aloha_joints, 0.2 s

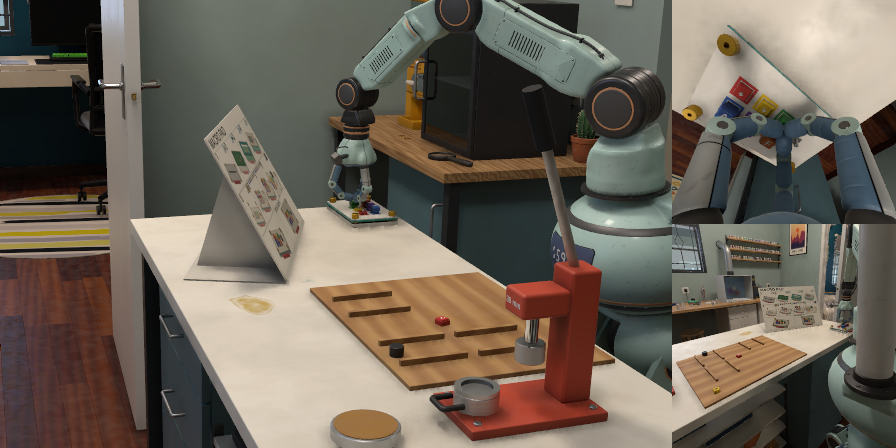R joints 56 55 74 8 47 17, 321 -512 36, 0 0 -100, 20 -98 0, 3, tips 0 -10 131, 8 5 131, -8 4 131. Torso joints 285. Base. Camera 1094 1587 590, -32 -91 -26, -95 32 2
[0.975, 0.953, 1.296, 0.140, 0.829, 0.302, 0.02, 0.000, -0.010, 0.131, 0.008, 0.005, 0.131, -0.008, 0.004, 0.131, 0.285, 0.000, 0.000, 0.000]

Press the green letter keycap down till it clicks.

[0.974, 0.969, 1.287, 0.141, 0.825, 0.303, 0.02, 0.000, -0.010, 0.133, 0.007, 0.005, 0.131, -0.007, 0.004, 0.131, 0.285, 0.000, 0.000, 0.000]
